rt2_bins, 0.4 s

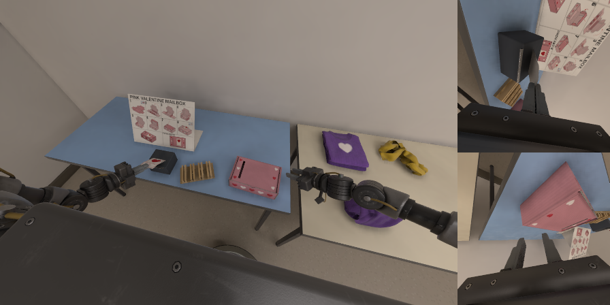R 549 -189 142, 53 57 -63, -74 68 0, 34. L 426 507 136, 86 -32 -40, 42 0 91, 0. Base. Camera 123 17 774, 60 14 -79, 23 -97 0

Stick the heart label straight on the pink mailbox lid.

0 128 128 128 128 128 128 176 122 87 158 127 128 126 255 128 128 128
